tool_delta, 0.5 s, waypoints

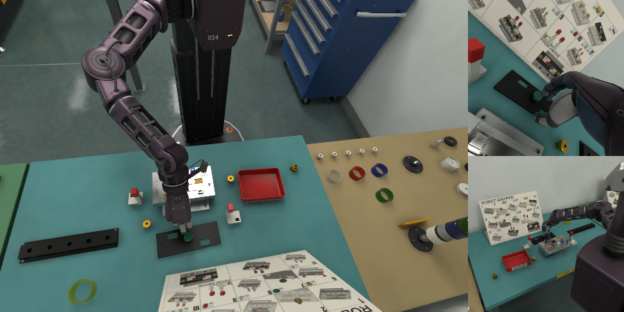R -69 671 190, 0 100 -1, 19 -1 -98, 32, tips 12 17 104, 20 62 105, 5 62 105, -8 34 55, -18 33 50. Base. Camera 749, 9 85 52, 99 -10 0

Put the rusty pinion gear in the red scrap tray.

R500407483501500500500t500500500i500500500m500500500r500500500l500500500 B500500500
